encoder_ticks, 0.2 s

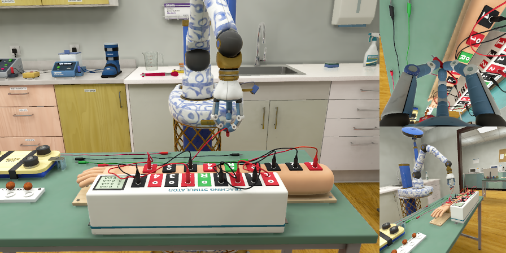R joints -3 25 10 110 -8 41 30, 502 83 981, 9 -1 -100, 97 -21 9, 6, tips 0 -15 147, 9 4 143, -6 3 142. Torso joints 580. Base. Camera 1356 -24 1297, -94 -1 -34, -1 100 -2
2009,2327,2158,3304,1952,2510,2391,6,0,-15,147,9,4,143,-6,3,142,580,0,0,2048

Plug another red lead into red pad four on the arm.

2005,2279,2128,3375,1876,2355,2372,0,0,-15,147,4,3,141,0,2,138,580,0,0,2048
